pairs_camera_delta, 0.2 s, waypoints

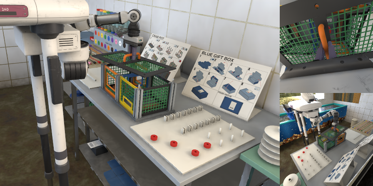R -43 -199 1348, -7 91 41, -69 -34 64, 13. Base. Camera 1405, 6 -91 -41

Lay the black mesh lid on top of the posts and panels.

position x=+20 y=+16 z=-37 rotation rx=-1.1 ry=+8.2 rz=+3.7 grip=-13 | base forward=+0 left=+0 turn_left=+0.0
